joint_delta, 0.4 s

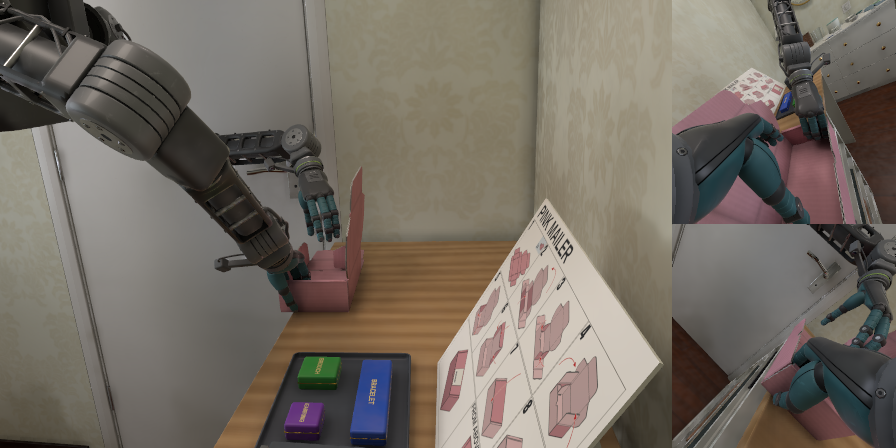R joints 71 27 -124 91 31 -5 22, 432 0 842, 21 11 -97, 5 99 12, 8, tips 16 36 125, 21 59 126, 4 58 125, -13 57 122. L joints 15 34 -28 97 74 -63 -56, 482 135 936, 6 -18 -98, -26 95 -19, 96, tips 15 12 123, 21 -105 124, 4 -107 126, -13 -107 122. Torso joints 658. Base. Camera 535 -976 1283, -1 96 -28, 100 -1 -7

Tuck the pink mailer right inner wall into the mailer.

R480558519539473492485498t500501500i500499500m500500500r500500500 L501482477518470506528500t500500500i500500500m500500500r500500500 B500500500
